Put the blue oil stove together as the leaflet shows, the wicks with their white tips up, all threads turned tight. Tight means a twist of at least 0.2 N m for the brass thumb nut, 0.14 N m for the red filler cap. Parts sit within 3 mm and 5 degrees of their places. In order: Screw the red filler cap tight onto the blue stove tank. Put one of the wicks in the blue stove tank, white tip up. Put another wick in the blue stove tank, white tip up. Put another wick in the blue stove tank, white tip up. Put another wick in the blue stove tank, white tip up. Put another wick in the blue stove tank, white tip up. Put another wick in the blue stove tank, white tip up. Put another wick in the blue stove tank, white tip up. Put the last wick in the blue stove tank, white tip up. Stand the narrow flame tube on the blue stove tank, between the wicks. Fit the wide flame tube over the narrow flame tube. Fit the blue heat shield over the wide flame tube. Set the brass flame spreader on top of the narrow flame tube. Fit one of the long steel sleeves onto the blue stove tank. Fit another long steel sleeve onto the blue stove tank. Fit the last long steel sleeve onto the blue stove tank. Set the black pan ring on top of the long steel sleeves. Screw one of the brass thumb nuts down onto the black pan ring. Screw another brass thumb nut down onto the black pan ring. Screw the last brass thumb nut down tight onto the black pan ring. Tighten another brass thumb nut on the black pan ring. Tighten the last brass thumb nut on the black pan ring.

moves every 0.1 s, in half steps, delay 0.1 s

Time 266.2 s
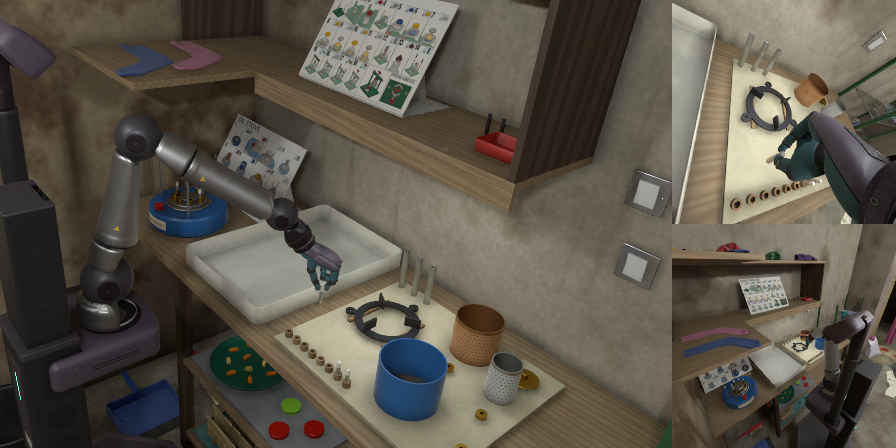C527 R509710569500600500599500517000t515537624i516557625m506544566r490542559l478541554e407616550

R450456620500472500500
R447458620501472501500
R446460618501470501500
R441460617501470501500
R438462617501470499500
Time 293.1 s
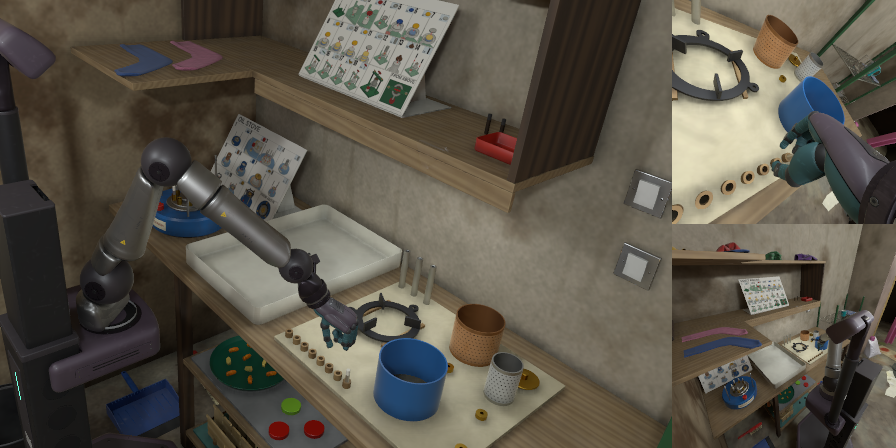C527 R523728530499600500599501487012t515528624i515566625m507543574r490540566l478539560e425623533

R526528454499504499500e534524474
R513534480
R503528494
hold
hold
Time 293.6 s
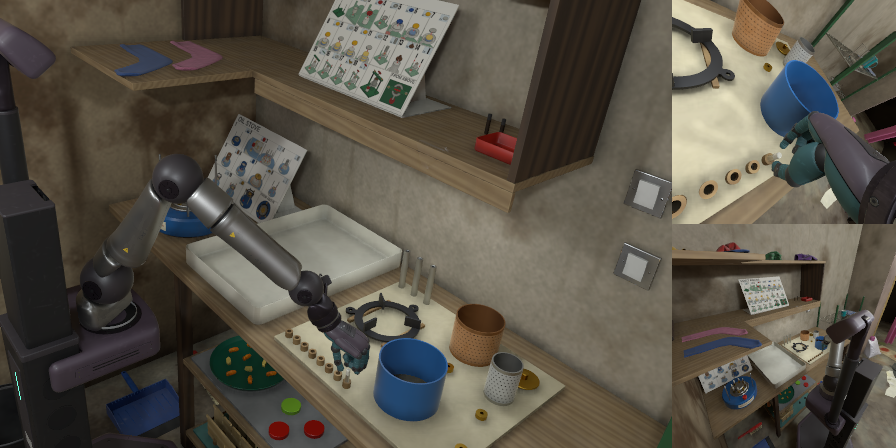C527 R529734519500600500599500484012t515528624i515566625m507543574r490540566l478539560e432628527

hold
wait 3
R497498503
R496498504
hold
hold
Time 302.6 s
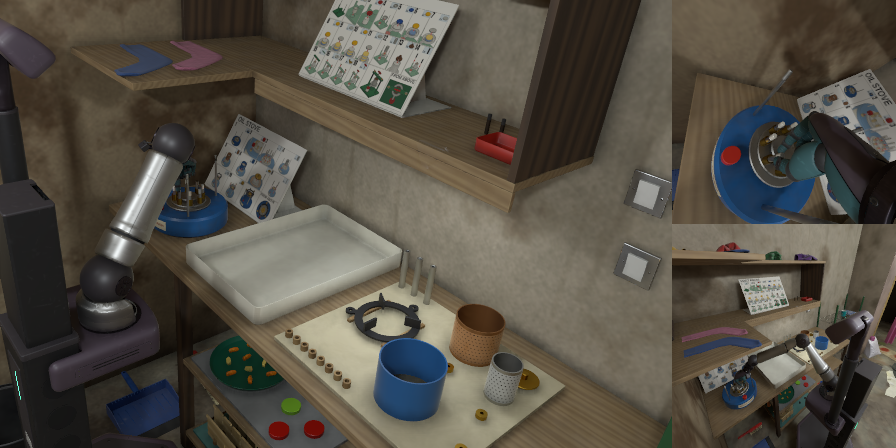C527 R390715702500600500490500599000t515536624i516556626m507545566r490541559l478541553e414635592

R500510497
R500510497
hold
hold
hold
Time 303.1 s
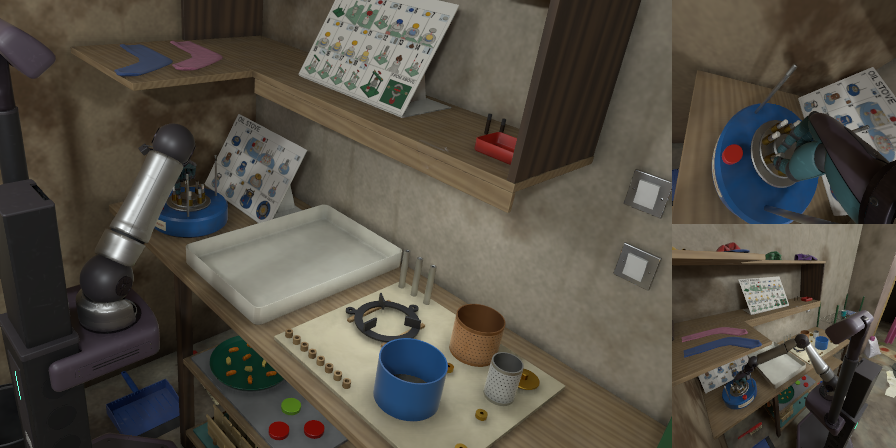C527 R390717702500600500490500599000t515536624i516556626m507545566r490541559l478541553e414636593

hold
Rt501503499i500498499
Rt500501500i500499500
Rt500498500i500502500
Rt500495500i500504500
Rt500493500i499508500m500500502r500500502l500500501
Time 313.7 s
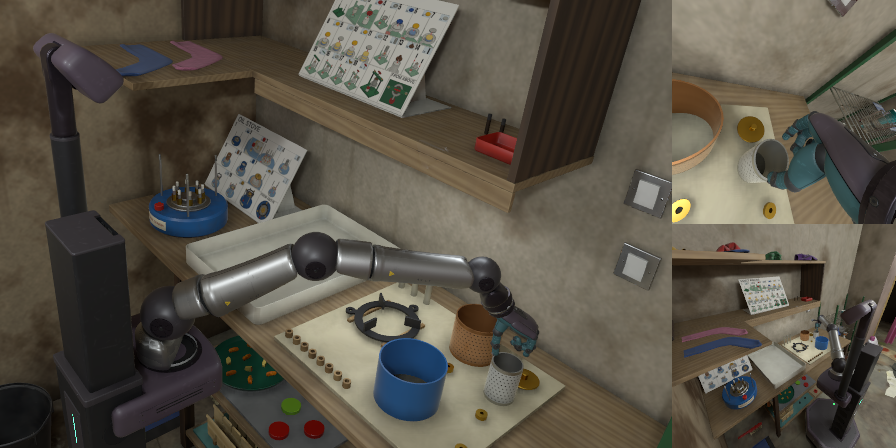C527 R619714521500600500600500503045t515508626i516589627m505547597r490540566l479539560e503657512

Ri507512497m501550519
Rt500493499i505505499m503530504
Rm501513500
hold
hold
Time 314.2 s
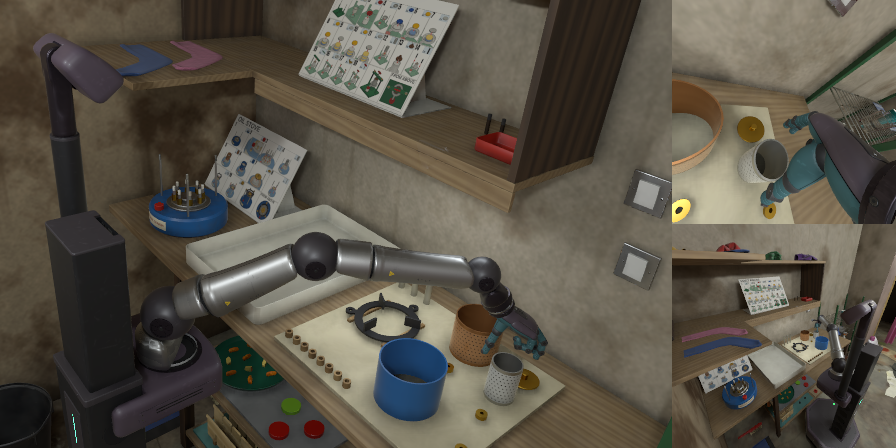C527 R619714521500600500600500503096t515488623i524606624m506606626r490540566l479539560e503657512

R497514500t500507501i500495501m500496499
R497530500m500495500
R497540500i500495501m500495500
R496538499t500505501
R496532499t500500501m500498500
R496528499t500499500
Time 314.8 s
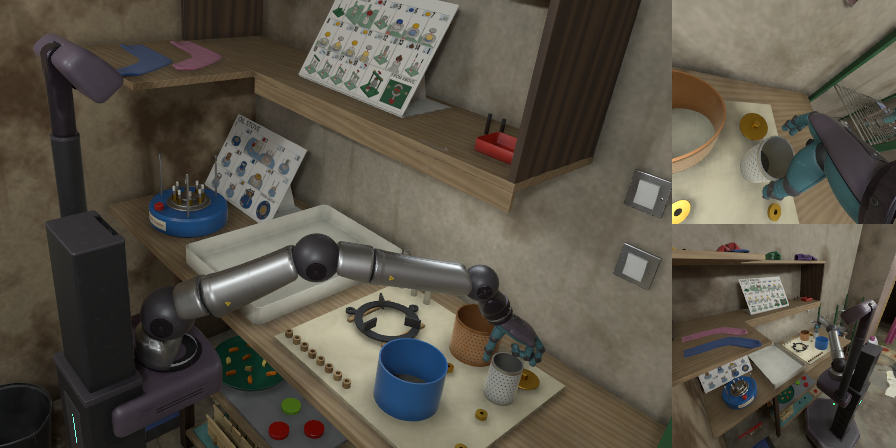C527 R619720521500600500600500503090t515495624i524600626m506600625r490540566l479539560e503658512

R497520500
hold
hold
hold
Rt500505500i500496500m500495500
hold
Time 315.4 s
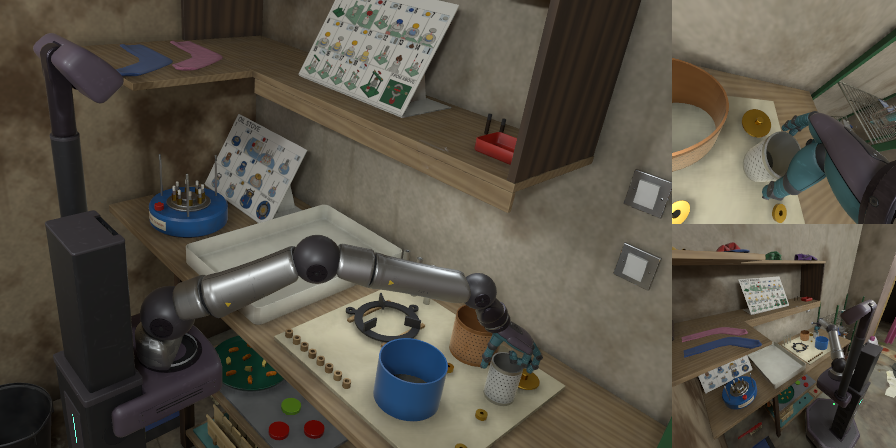C527 R619725520500600500600500503090t515495624i524599626m506599625r490540566l479539560e504659512

Rt500505500m500495500
Rt500505500i500497499m500495500
Rt500505500i500497500m500495500
Rt500505500i500496500m500495500
Rt500505500i500495500m500495500
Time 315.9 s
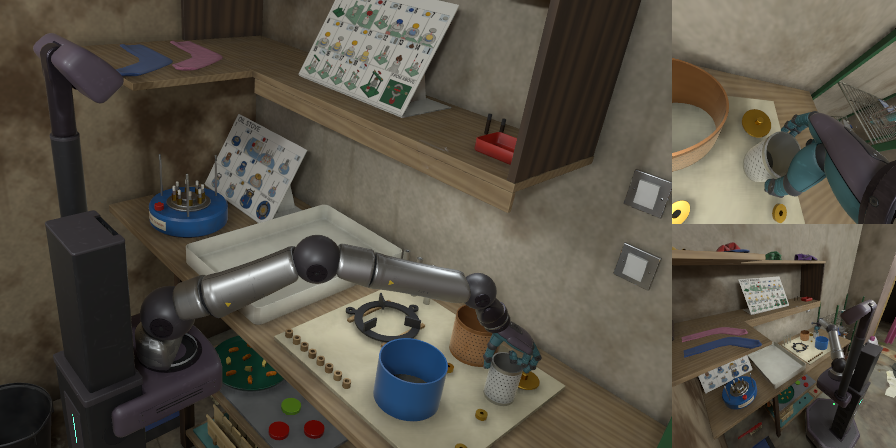C527 R619725520500600500600500503074t515503624i524593625m506591625r490540566l479539560e504659512

Rt500505500m500495500
Rt500499500i500496500m501500500
Rt500499500i500495500
Rt500507500i500498500m500497500
Rt501516500i499496500m500493499r500500497l500500497
R497494500t501521499i499493500m500491499l501500497
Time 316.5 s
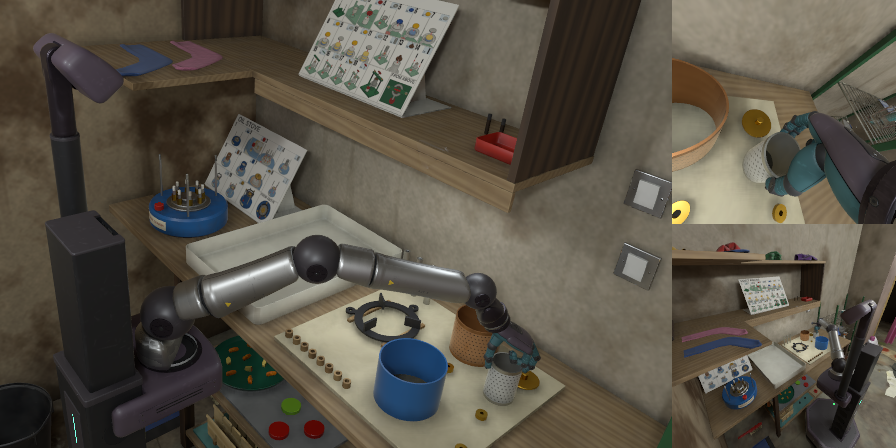C527 R619725520500600500600500503067t515505624i524587625m506588625r490540566l478539560e504659512

R497474500t501519499i499492500r500500497
R497448503500498500500i499491500m500490499r500500497l501501498
R490412510500494500500l501501498
R481388520500490500500r500500497l500500498
R463378537500486500500r500501497l500500498
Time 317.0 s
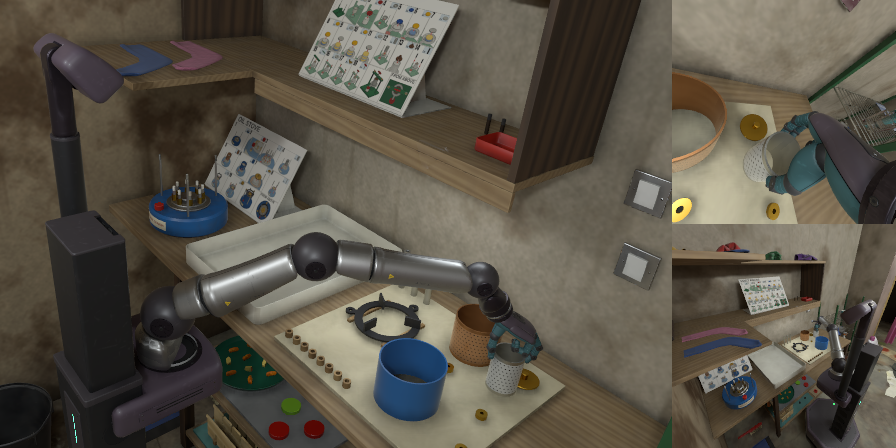C527 R618715521500600500600500505065t515507625i524587625m506587625r490540561l479540555e503657512

R449382551500484500500
R434396565500482500500r500501497l500501498
R425408575500482500500e439424509
R414422581500482500500
R407432585500482500500t500519499r500501499l500501499
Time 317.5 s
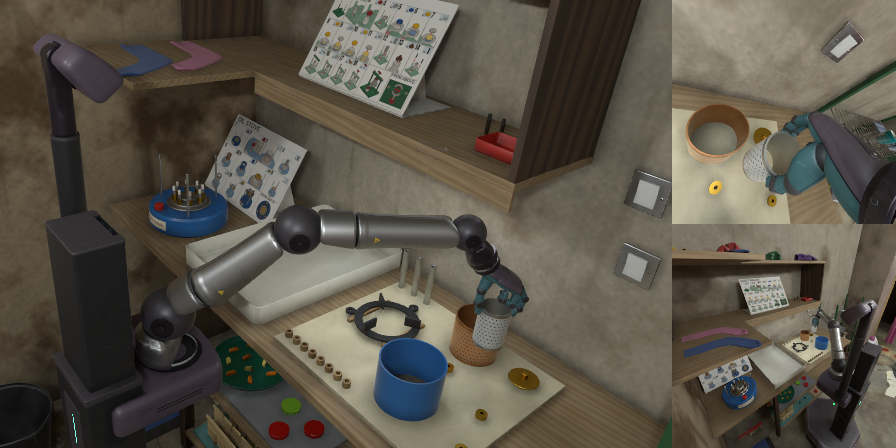C527 R607693534500600500599500517065t515507625i524587625m506587625r490541557l478541552e493644514

R404442588499480501500
R400450590499478501500
R398458591500478500500
R396464589501478501500
R394468590501478501500
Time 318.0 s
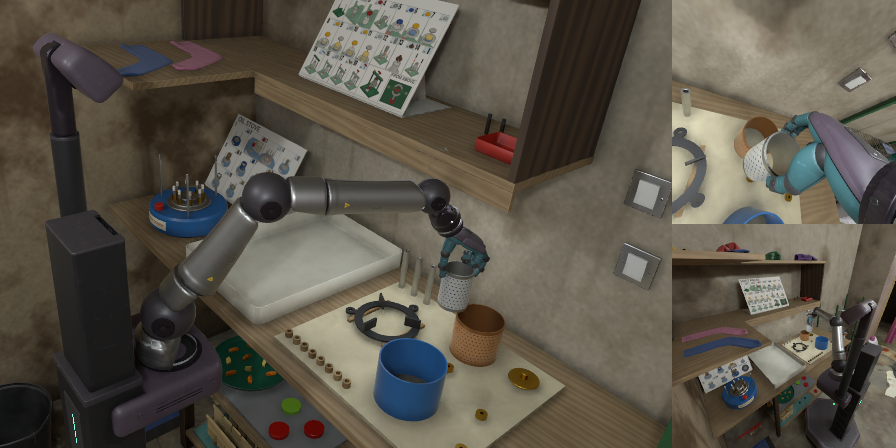C527 R586682553500600499595500532065t515507625i524587625m506587625r490542556l478542551e477629517

R393472589501478501500
R393476589500476500500
R391480587500476500500
R390482586500476500500
R388484585500474500500
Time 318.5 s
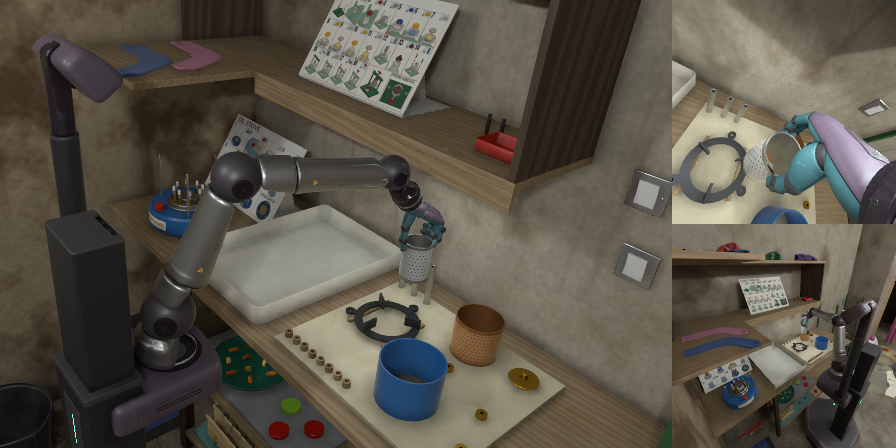C527 R563677572500600500588500548065t515507625i524587625m506587625r490542556l478542551e462620519

R387488583500474500500
R387490583500474503500
R387492583500474503500
R385492582501474501500
R385494579500474500500
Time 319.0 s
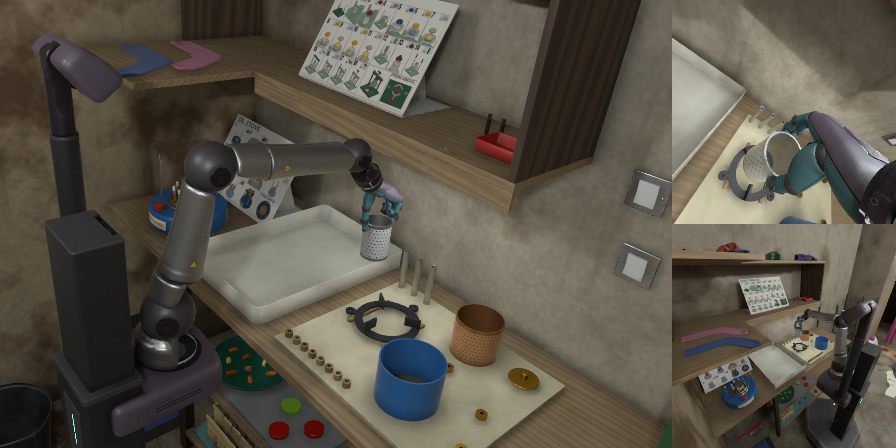C527 R539675590500600500577500564065t515507625i524587625m506587625r490542556l478542551e449616519

R385496579500474500500
R384498578500474500500
R384500578501474501500
R382500576501474501500
R381500575501474501500
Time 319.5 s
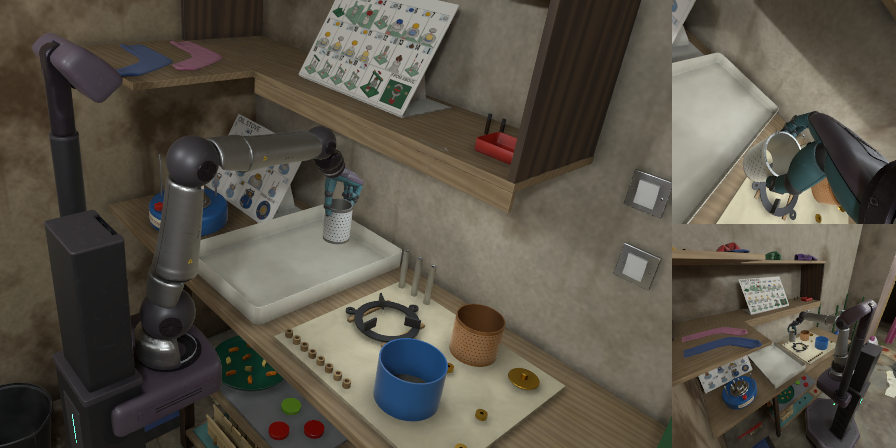C527 R515674608500600500563500577065t515507625i524587625m506587625r490542556l478542551e441614519

R382502573500474500500
R381502572500474500500
R381504572500476500500
R381504572501476501500
R379506571501476501500e513504515
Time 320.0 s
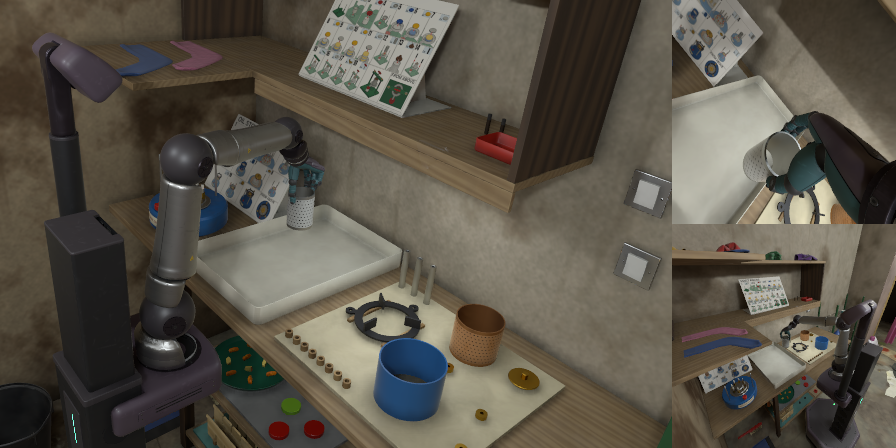C527 R489675624500600499548500588065t515507625i524587625m506587625r490542556l478542551e438614520

R379506568501474501500
R379508568500476500500
R379508565500476500500
R376510565500476500500
R378510564501476501500
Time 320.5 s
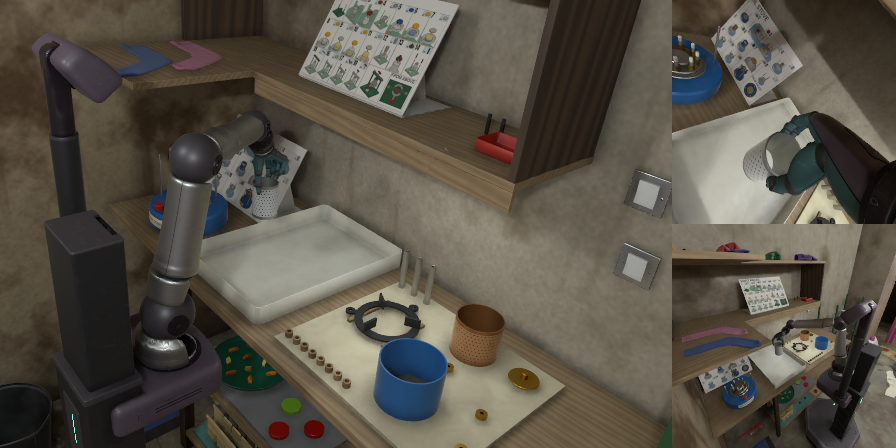C527 R463677639500600499531501595065t515507625i524587625m506587625r490542556l478542551e441615525

R376512562501478501500
R376512562501478501500
R375512561501480501500
R376514559500480500500
R375516558500480500500
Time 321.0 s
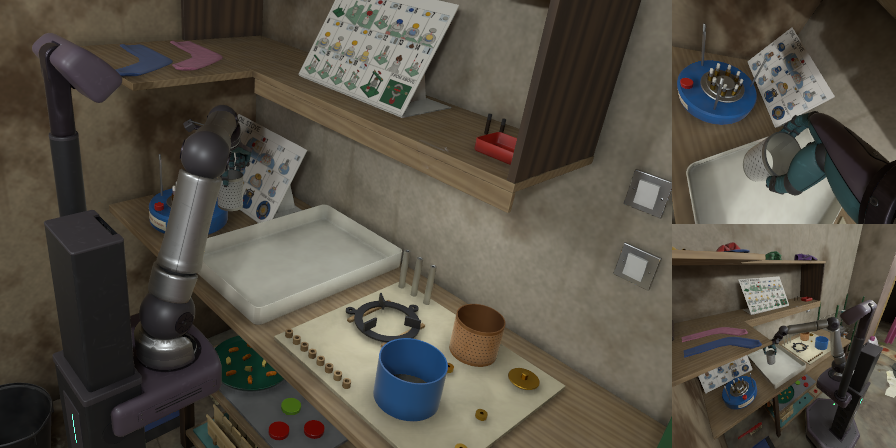C527 R437680654500600499515501599065t515507625i524587625m506587625r490542556l478542551e444618537

R375518555500480500500
R373518554503482500500
R374522552503484500500
R374526550501484501500e473538582
R380530547501484501500e470542579
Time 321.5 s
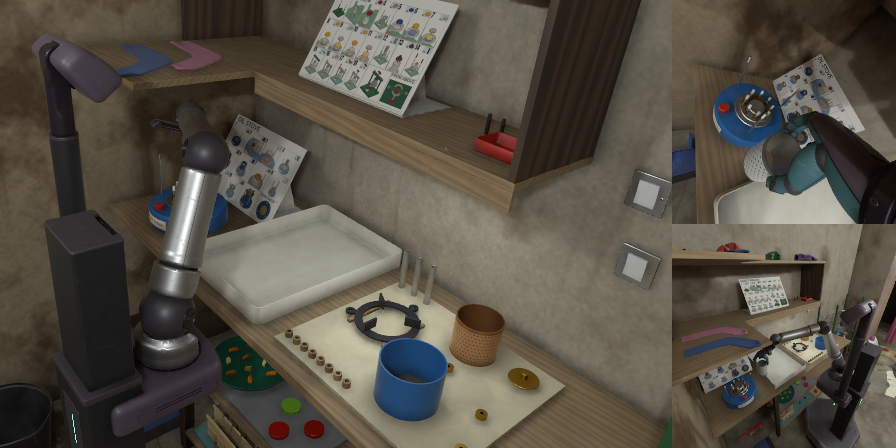C527 R410685666500600499502501600065t515507625i524587625m506587625r490542556l478542551e441624553

R401534536501488501500e471538566
R426534524501492499500
R459522511
R480510504501498501500
R496500499501498501500
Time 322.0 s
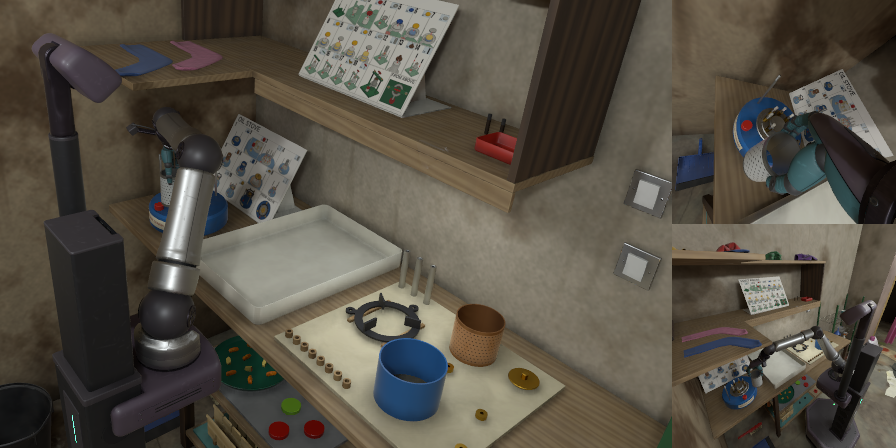C527 R392692673501600499494501600065t515507625i524587625m506587625r490542556l478542551e435631566

hold
hold
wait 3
R503498494
hold
hold
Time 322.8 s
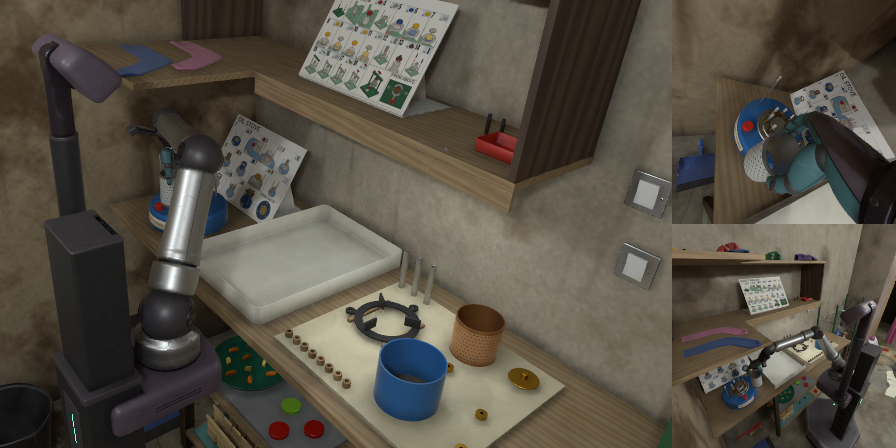C527 R392692673500600500494500600065t515507625i524587625m506587625r490542556l478542551e436631566

hold
hold
B500504500
B500514500
B500530500
B500543501
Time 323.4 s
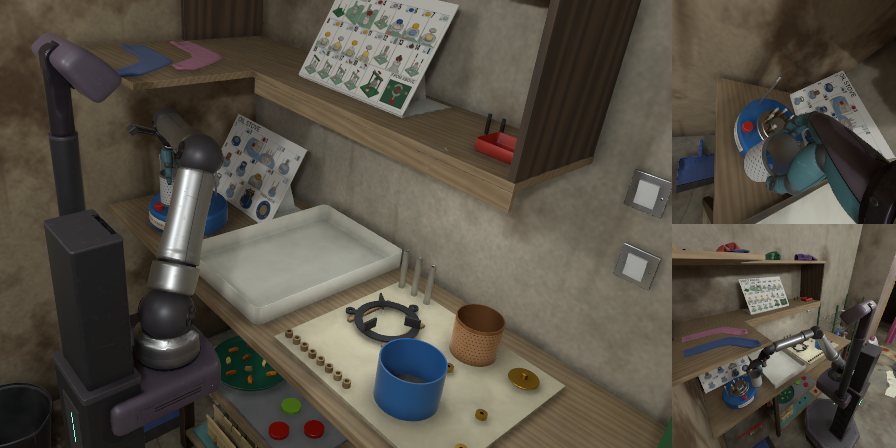C527 R392692674500600500494500600065t515507625i524587625m506587625r490542556l478542551e434631567

B500550501
B500547501
B500538501
B500523501
hold
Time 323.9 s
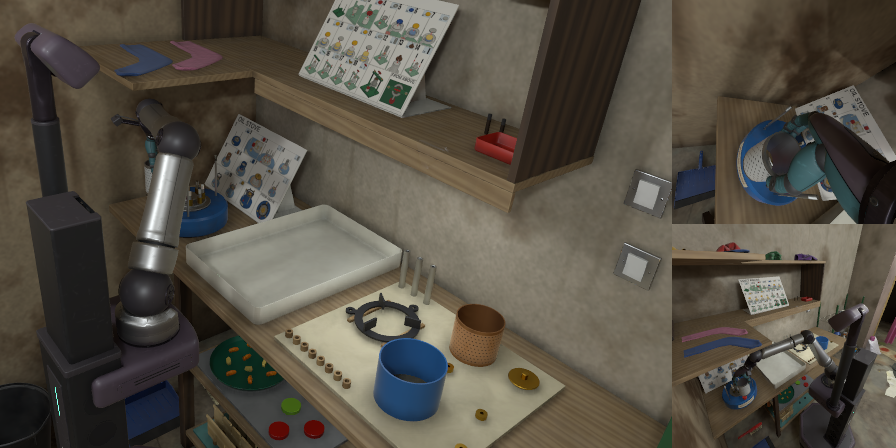C527 R375692692500600499493501600065t515507625i524587625m506587625r490542556l478542551e419631585

hold
hold
hold
hold
hold
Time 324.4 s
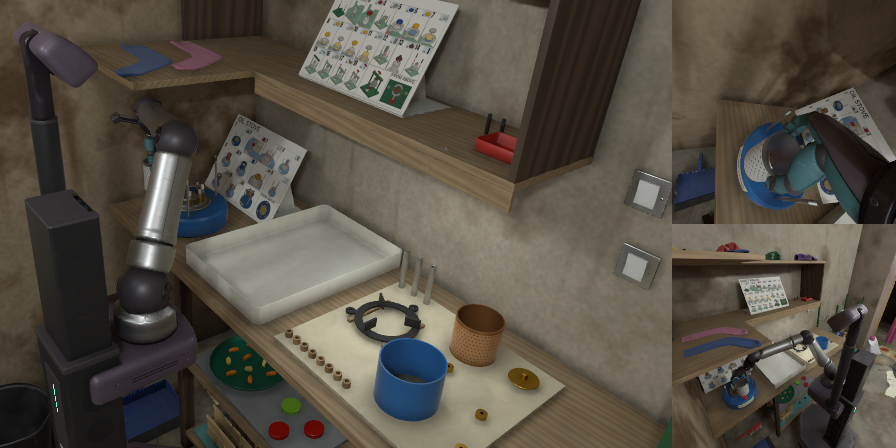C527 R374692693500600500493500600065t515507625i524587625m506587625r490542556l478542551e418631586

hold
hold
R511496483t502518499i499491500r499501499
R523494475
R539490485
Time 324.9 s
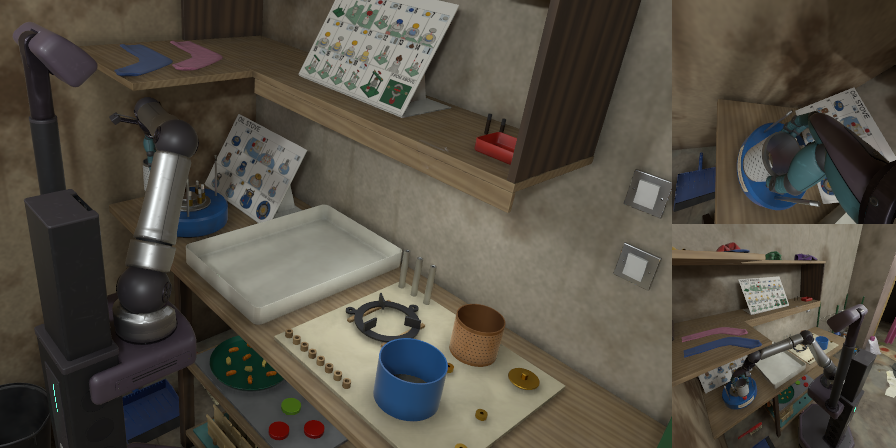C527 R375692692500600500493500600065t515507625i524587625m506587625r490543556l478542551e418630586

R553484511
R572484546
R588486569
R591492575
R583498570
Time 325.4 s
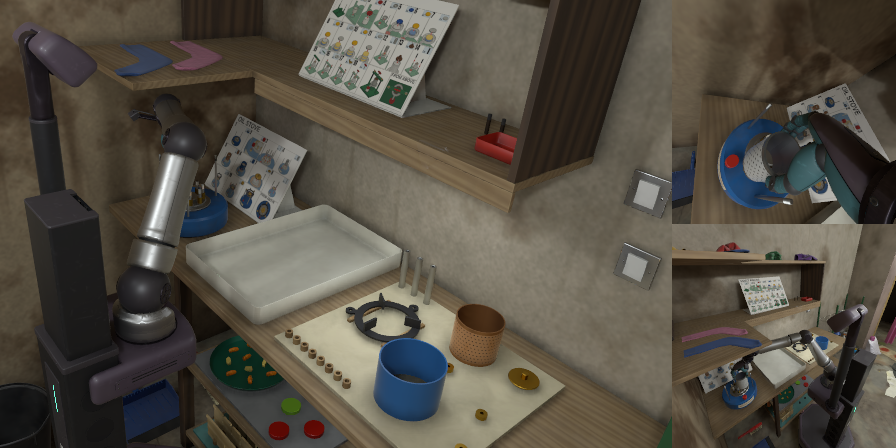C527 R388689699500600500493500600065t516507625i524587625m506587625r489543556l478542551e423632587

R550500558t500518498m500491499
R519502550
R495512534
R488520519
R492516506
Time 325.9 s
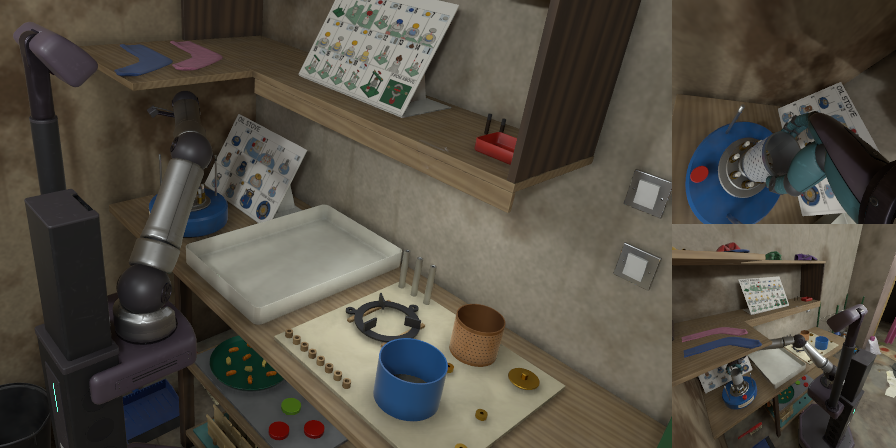C527 R396691711500600499493501600065t515507624i524587625m506587625r489543556l478542551e424641597

R494508500
hold
hold
hold
R501496499
R504496501497500503500
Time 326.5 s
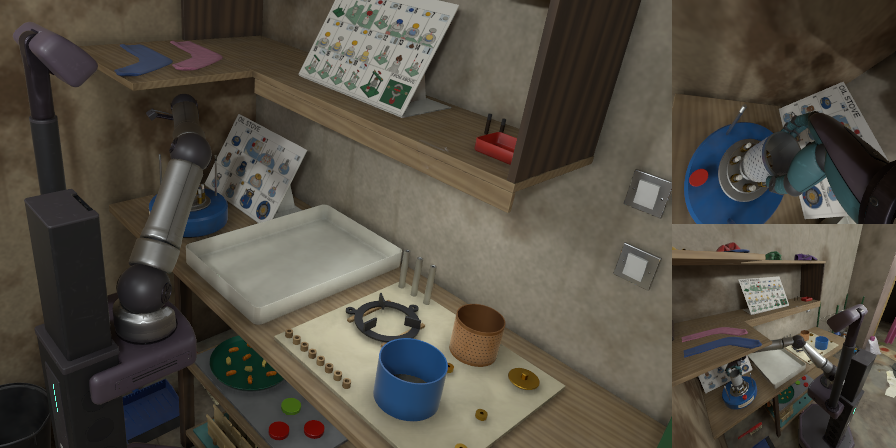C527 R395693712500600500493500600065t515507624i524587625m506587625r489543556l478542551e423643598

R507498504492500506500
R507502504
R504506501496500504500
R501508499
R501510496
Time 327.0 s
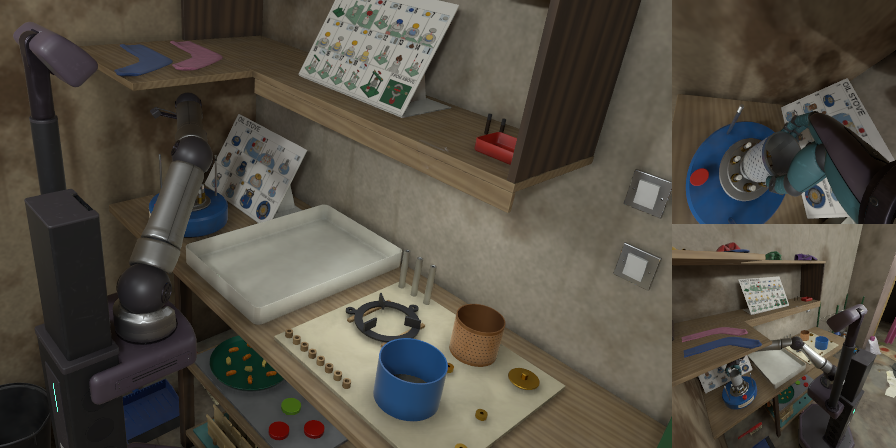C527 R396694713497600496493504600065t515507624i524587625m506587625r489543556l478542551e423646601

R500510497t499518499
R500512497
R500510497
R501510496
R500510497
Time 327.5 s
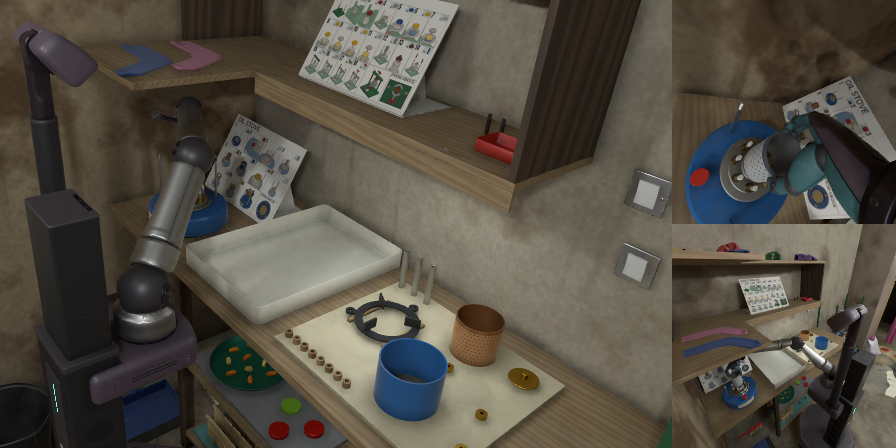C527 R396697713497600496493504600065t514507624i524587625m506587625r489543556l478542551e424646601

R500510497
R500512497
R500512497t502519499
R500512497
R500510497
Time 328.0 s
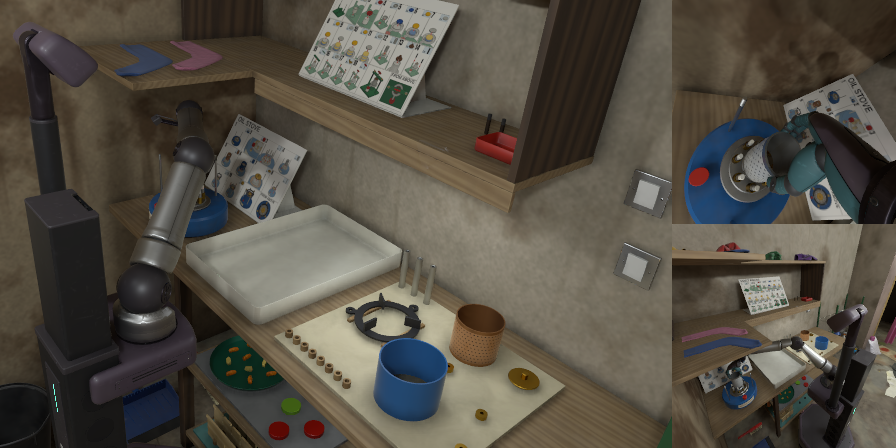C527 R396699713497600496493504600065t514507624i524587625m506587625r489543556l478542551e425646601

R500510497
R500510497
R500510497
R501510496
R501510496
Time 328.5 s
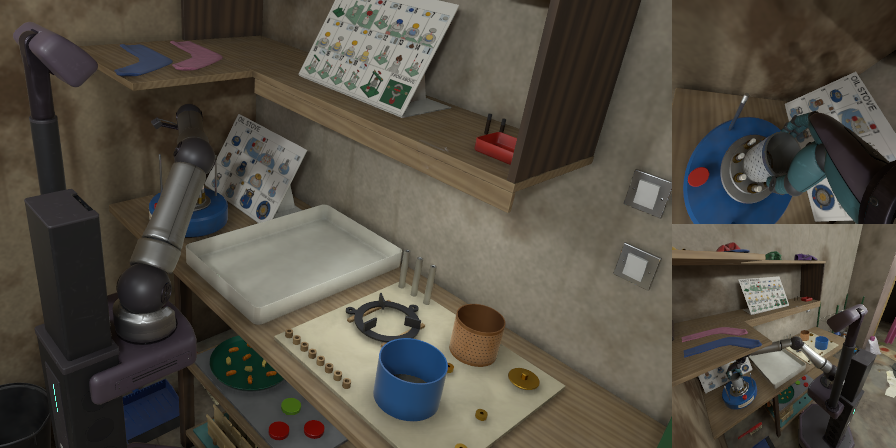C527 R396702713497600496493504600065t514507624i524587625m506587625r489543556l478542551e425646601

R500510497
R500510497
R500512497
R500512497e506508505
R500512497e506510505
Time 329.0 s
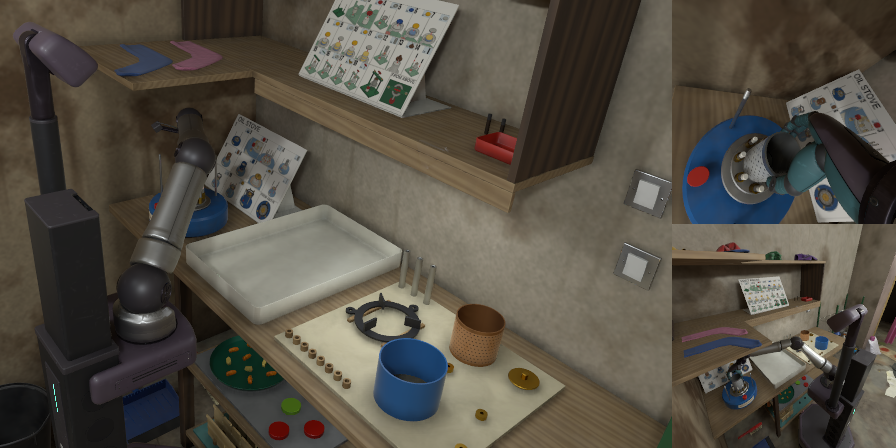C527 R396705713497600496493504600065t514507624i524587625m506587625r489543556l478542551e425647601

R500510497
R500508497
R500498497
hold
hold
hold
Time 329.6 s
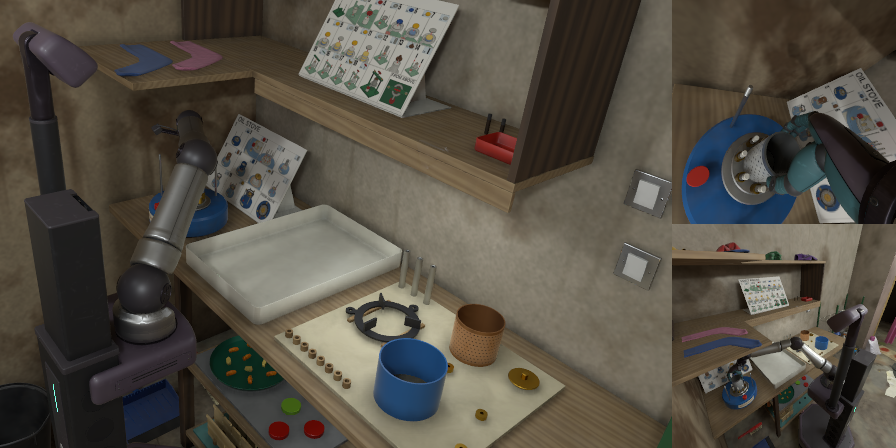C527 R396707713497600496493504600065t515507624i524587625m506587625r489543556l478542551e426647602

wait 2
R501496496
R501488496
R501480496
R498480496
R498486496
hold
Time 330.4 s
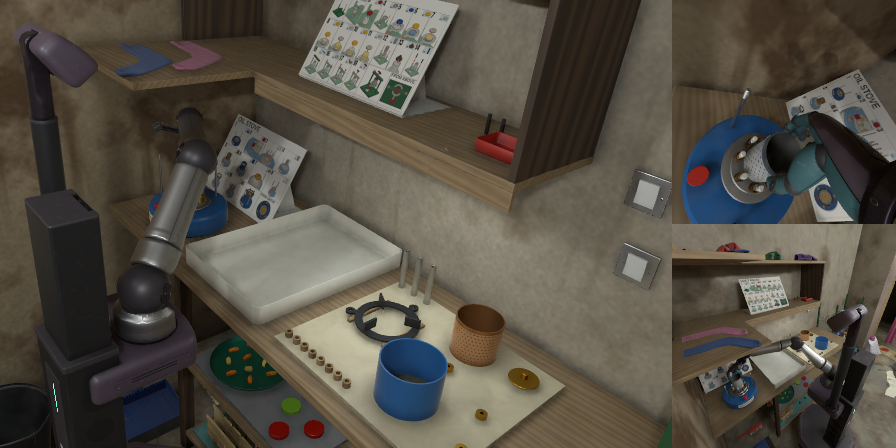C527 R396704713497600496493504600065t515507624i524587625m506587625r489543556l478542551e426647601

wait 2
R500498497
R499498499t502519499
R499502499
R499506499
R500510497
R500510497
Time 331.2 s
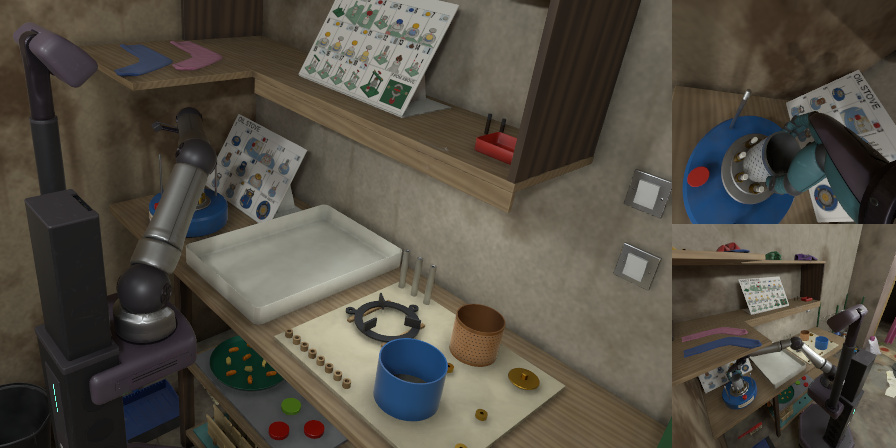C527 R396705713497600496493504600065t515507624i524587625m506587625r489543556l478542551e426647602

R500510497
R500510497
R500508497
R500496497
hold
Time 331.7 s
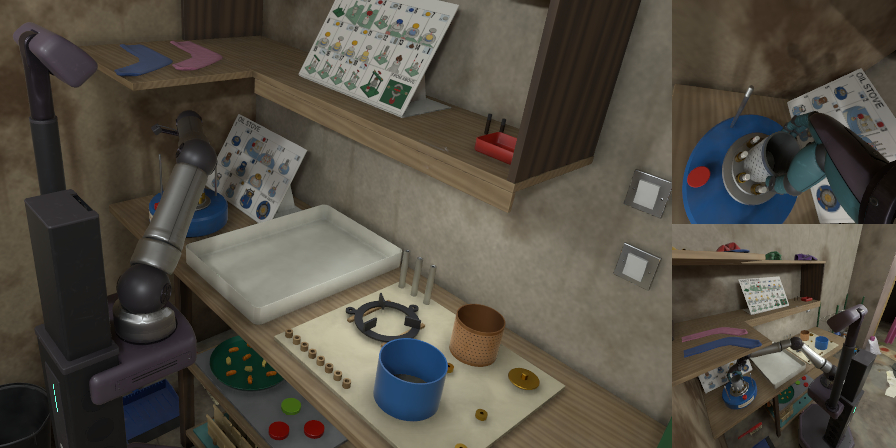C527 R396707713497600496493503600065t516507624i524587625m506587625r489543556l478542551e426647602

hold
hold
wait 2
R501488496
R501480496
R500480497t500519499
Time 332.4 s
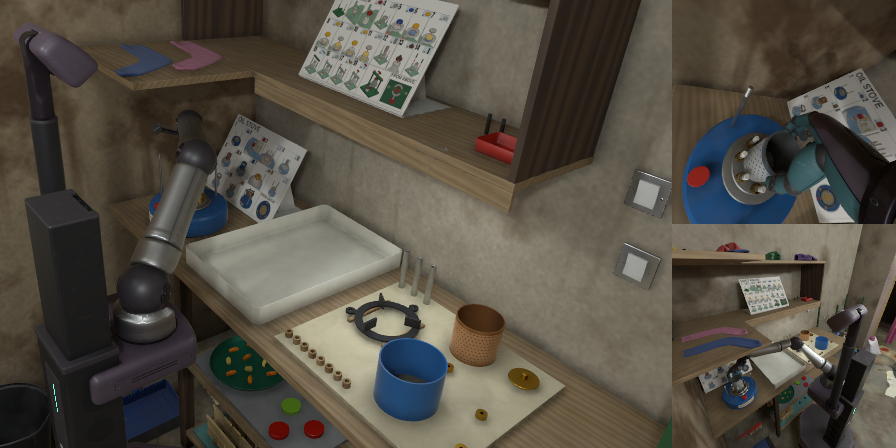C527 R396706713497600496493504600065t516507624i524587625m506587625r489543556l478542551e426647602

hold
hold
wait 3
R501498496500500503500
R503500497
R503504497
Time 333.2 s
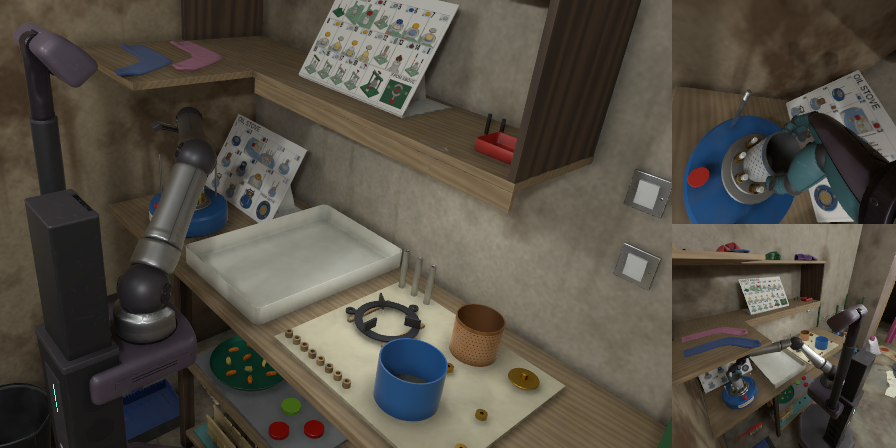C527 R396704713496600496493504600065t515507624i524587625m506587625r489543556l478542551e426647601

R501508496
R498510496
R500510497
R500510497
R500510497
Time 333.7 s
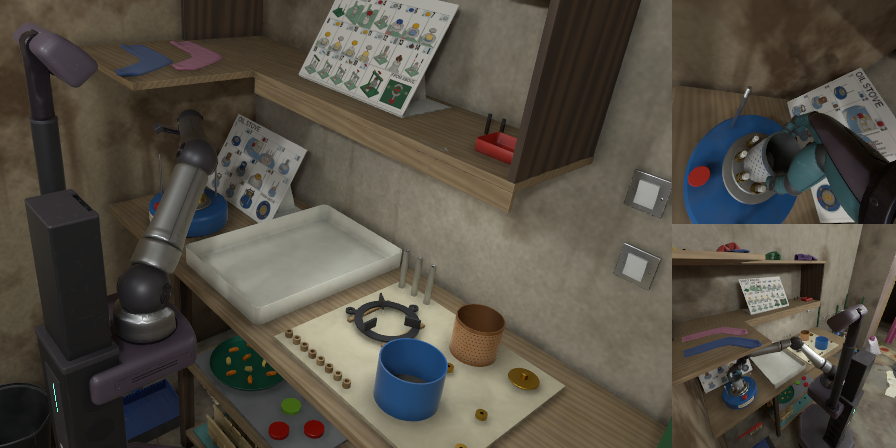C527 R396706713495600496493504600065t515507624i524587625m506587625r489543556l478542551e426647602

R500498497
hold
hold
Rt499519498m501491499
hold
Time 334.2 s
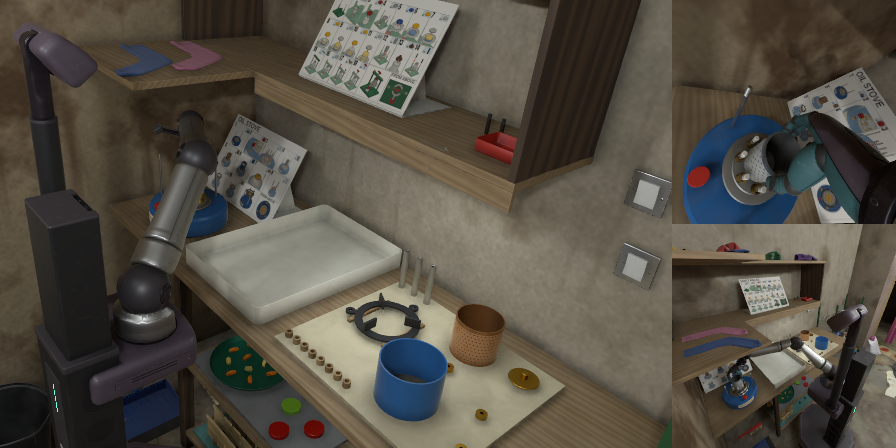C527 R396707713495600496493504600065t515507624i524587625m506587625r489543556l478542551e426647602

hold
R500488497
R500480497t502519499
R500480497
hold
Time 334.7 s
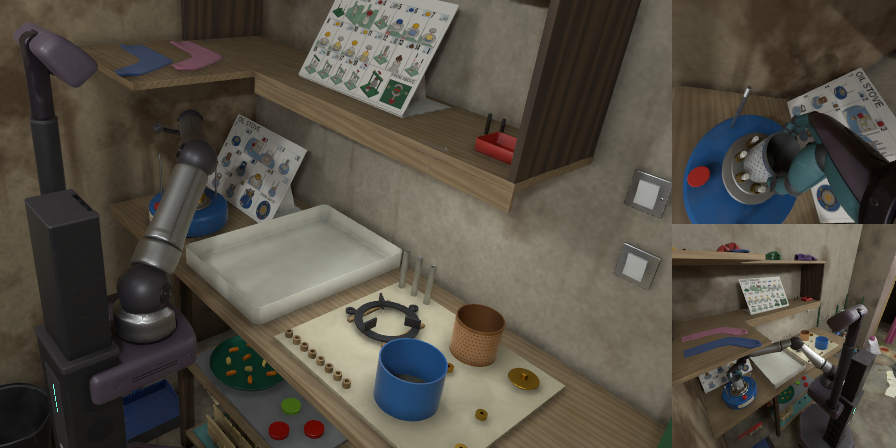C527 R396706713495600496493504600065t513507624i524587625m507587625r489543556l478542551e426647602

hold
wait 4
R498502496
R498506496
R500510497t503519499m500491499
R500510497
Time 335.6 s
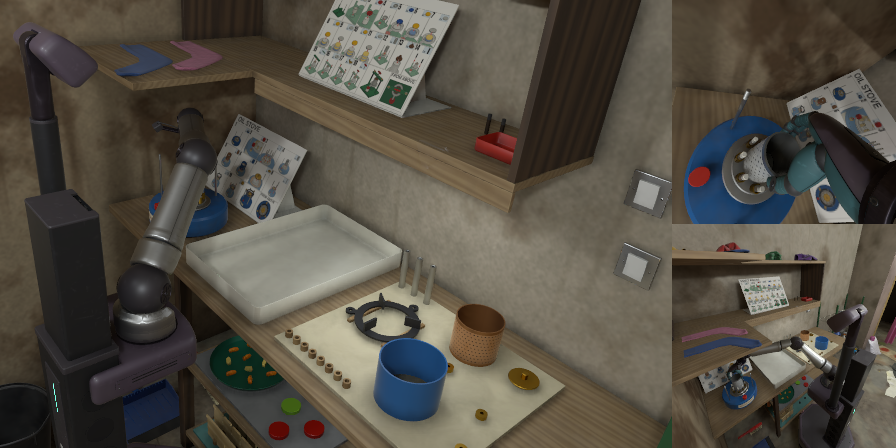C527 R396705713495600496493504600065t514507624i524587625m507587625r489543556l478542551e426647601

R500512497
R500510497
hold
R500496497
hold
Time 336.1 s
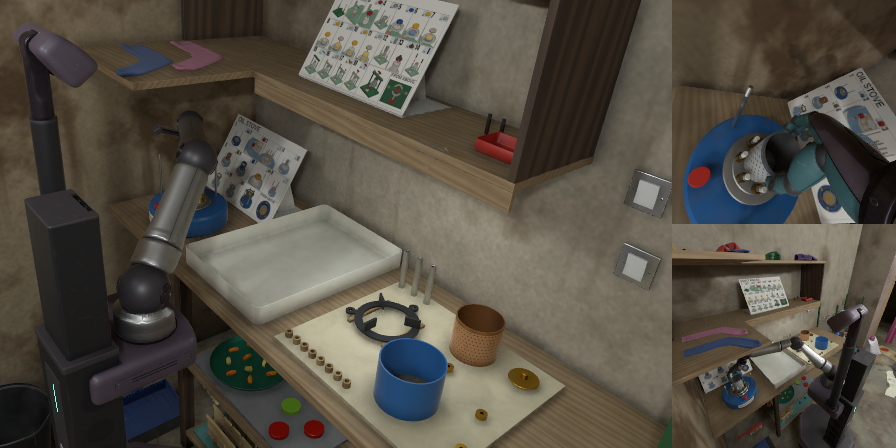C527 R396707713495600496493503600065t516507624i524587625m507587625r489543556l478542551e426647602

R500496497
Rt500519499
hold
hold
R501488496
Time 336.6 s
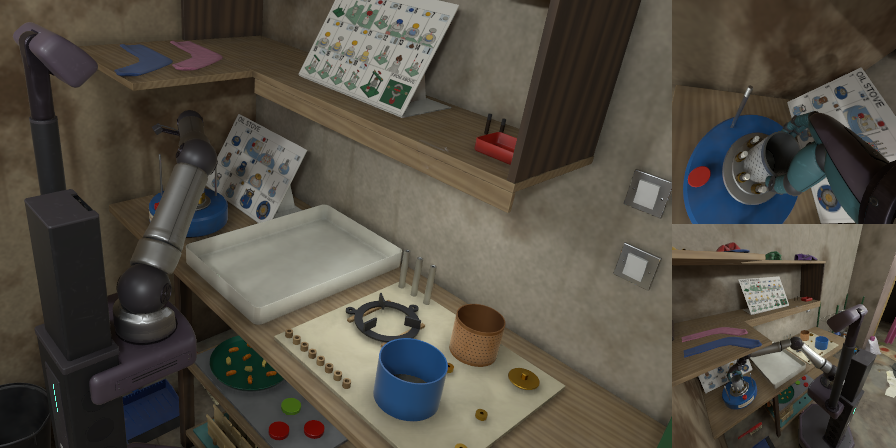C527 R396707713496600496493504600065t516507624i524587625m507587625r489543556l478542551e426647602

R501480496
R500480497
hold
hold
hold
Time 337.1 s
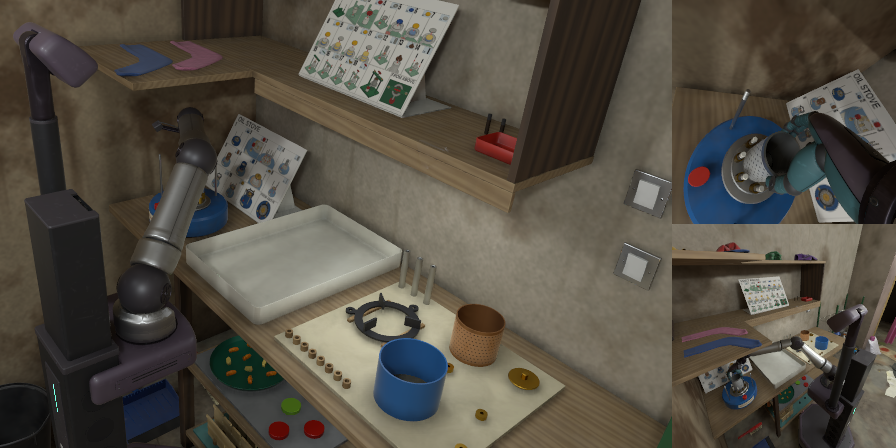C527 R396704713495600496493504600065t516507624i524587625m507587625r489543556l478542551e426647601

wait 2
R501498496
R503500497
R503504497
R501508499
R500510497
R500508497
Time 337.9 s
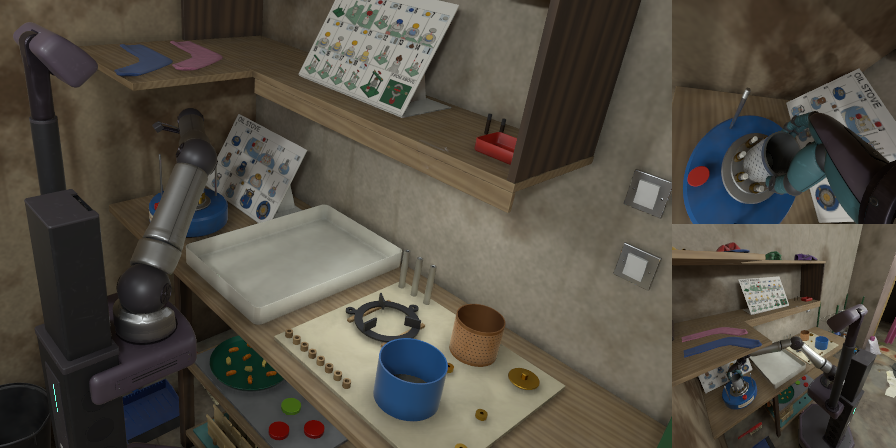C527 R397705713495600496493504600065t516507624i524587625m507587625r489543556l478542551e426647601

R500506497t500519499
R500506497
hold
R500498497
hold
